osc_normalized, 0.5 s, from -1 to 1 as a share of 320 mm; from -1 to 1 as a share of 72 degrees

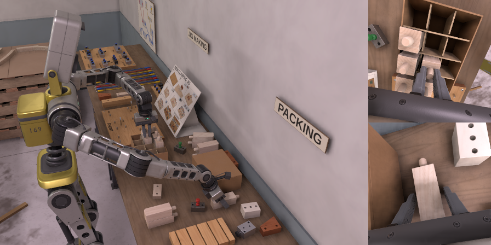R 642 -376 20, 50 1 -87, 3 -100 0, 58. L 417 82 128, 0 -1 -100, -100 2 0, 15. Base. Camera 110 -1416 1136, 27 81 -53, 95 -32 0

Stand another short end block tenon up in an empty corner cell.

[-0.001, -0.001, 0.013, 0.000, 0.000, 0.000, 0.46, 0.002, 0.001, 0.008, 0.000, 0.000, 0.000, 0.27, 0.000, 0.000, 0.000]
